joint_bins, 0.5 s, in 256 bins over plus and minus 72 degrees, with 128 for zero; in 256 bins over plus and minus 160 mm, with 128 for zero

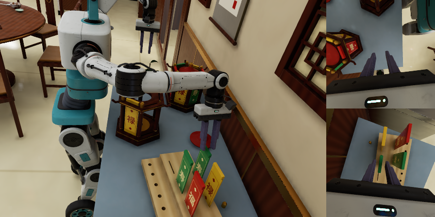R joints 122 63 -125 80 -91 89 -82, 490 -540 242, 3 -27 -96, -100 -7 -1, 32. L joints 142 38 -118 118 -51 80 149, 350 150 328, 0 0 -100, -99 13 0, 35. Torso joints 383. Base. Camera 98 -1100 834, 26 78 -57, 97 -22 15

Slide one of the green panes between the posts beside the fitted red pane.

122 129 134 128 125 128 128 0 128 128 128 128 128 128 128 69 128 128 128 128
